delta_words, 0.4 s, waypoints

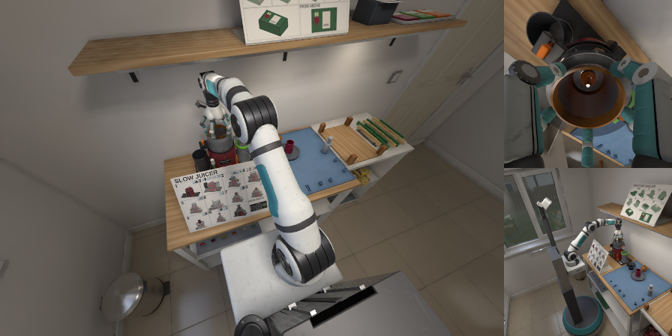R -179 578 705, -1 100 -1, 99 1 13, 101, tips 0 -59 146, 56 -19 147, 35 47 147, -35 47 147, -55 -18 147. Base. Head -20 52. Camera 856, 0 79 61, 100 0 0

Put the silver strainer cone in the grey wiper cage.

R right 0 open 7t500497500i503499500m502503500r498502500l497499500 B500500500
